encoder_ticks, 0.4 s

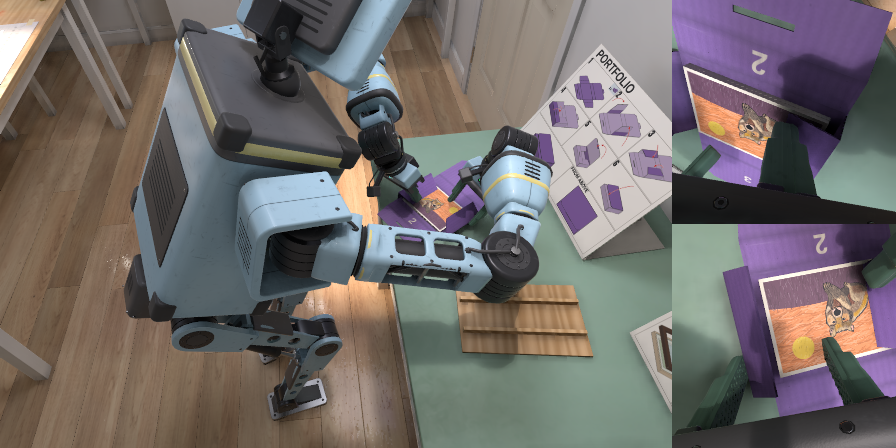R joints 106 29 -80 87 97 -95 42, 498 -122 35, -33 14 -93, -22 95 22, 66. L joints 118 12 -105 121 51 -79 130, 418 -33 28, 42 -17 -89, -19 94 -27, 0. Torso joints 328. Base. Camera -14 -711 918, 19 60 -78, 92 -38 -6
3257,2381,1138,3034,3146,966,2530,66,3394,2188,856,3422,2627,1148,3525,0,328,0,0,2048

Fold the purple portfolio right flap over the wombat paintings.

3277,2333,1126,3008,3150,926,2566,69,3388,2187,850,3415,2625,1153,3522,0,327,0,0,2048
